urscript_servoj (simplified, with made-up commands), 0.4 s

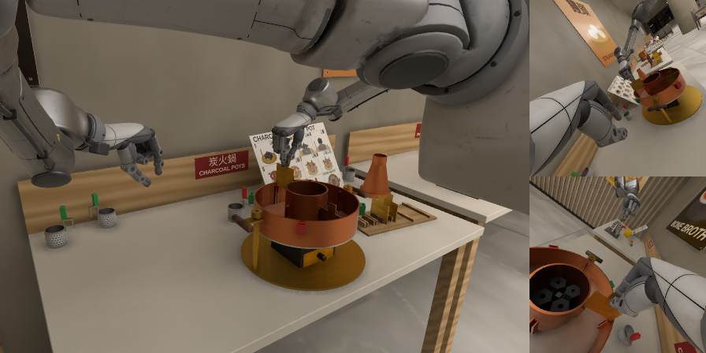R joints 77 46 -102 75 -26 38 93, 648 -66 252, -1 13 -99, 3 99 13, 0, tips 18 45 134, 18 57 136, 7 49 67, -12 47 60. L joints 57 92 -95 103 9 37 56, 547 360 319, 18 -38 -91, -38 82 -42, 8, tips 16 -33 134, 17 -67 136, 7 -47 80, -11 -43 71. Torso joints 862. Base. Camera -161 586 577, 76 -55 -34, -57 -82 3
right: servoj([1.3478, 0.8066, -1.7855, 1.3022, -0.4571, 0.6643, 1.6303])
right: rq_move(255)
right: set_thumb([0.018, 0.045, 0.134])
right: set_index([0.018, 0.057, 0.136])
right: set_middle([0.007, 0.049, 0.067])
right: set_ring([-0.012, 0.047, 0.060])
left: servoj([0.9897, 1.6034, -1.6643, 1.7897, 0.1528, 0.6502, 0.9711])
left: rq_move(236)
left: set_thumb([0.016, -0.033, 0.134])
left: set_index([0.017, -0.067, 0.136])
left: set_middle([0.007, -0.047, 0.080])
left: set_ring([-0.011, -0.043, 0.071])
set_torso([0.862])
set_base([0.000, 0.000, 0.0000])

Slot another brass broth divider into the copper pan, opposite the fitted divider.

right: servoj([1.3324, 0.7987, -1.7838, 1.2927, -0.4575, 0.6592, 1.6183])
right: set_thumb([0.022, 0.080, 0.114])
right: set_index([0.026, 0.018, 0.112])
right: set_middle([0.007, 0.048, 0.068])
left: set_index([0.016, -0.067, 0.136])
left: set_ring([-0.011, -0.044, 0.071])
set_base([0.000, 0.000, 0.0004])
